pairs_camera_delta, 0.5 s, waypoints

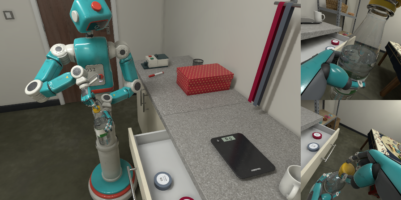R -235 26 843, 47 75 46, 1 52 -85, 12, tips 7 16 81, 14 46 83, 4 30 41, -6 28 37, -14 28 33. L -233 129 908, -45 76 -47, -87 -25 43, 49, tips 6 -2 82, 13 -62 84, 1 -60 84, -9 -61 81, -19 -69 67. Camera 773, 0 -85 -53

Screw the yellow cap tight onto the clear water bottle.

R: position x=+0 y=+1 z=+1 rotation rx=+0.1 ry=+0.1 rz=+0.2 grip=+21 thumb thumb_x=+1 thumb_y=-15 thumb_z=+0 index index_x=+0 index_y=+17 index_z=+0 middle middle_x=+0 middle_y=-1 middle_z=+4 ring ring_x=+0 ring_y=-1 ring_z=+2 little little_x=+0 little_y=-1 little_z=+2 | L: position x=-1 y=-1 z=-1 rotation rx=+0.0 ry=-0.1 rz=-0.1 grip=-15 thumb thumb_x=+5 thumb_y=-37 thumb_z=-8 index index_x=+0 index_y=+15 index_z=+1 middle middle_x=+2 middle_y=+17 middle_z=-3 ring ring_x=+1 ring_y=+8 ring_z=+0 little little_x=+0 little_y=+1 little_z=+0
